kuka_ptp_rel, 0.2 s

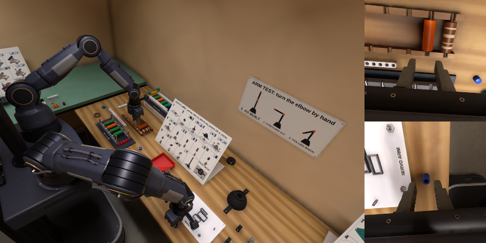R joints 61 49 18 92 -52 34 -100, 361 -513 55, 0 0 -100, -100 -3 0, 30. L joints -9 65 -5 83 -25 37 29, 530 118 87, 0 0 -100, 3 -100 0, 32. Torso joints 576. Base. Camera 84 -747 930, 53 54 -65, 76 -64 10

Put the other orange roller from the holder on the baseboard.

L: PTP_REL {A1 1.35, A2 4.48, A3 0.97, A4 -8.56, A5 0.82, A6 3.73, A7 -2.29}
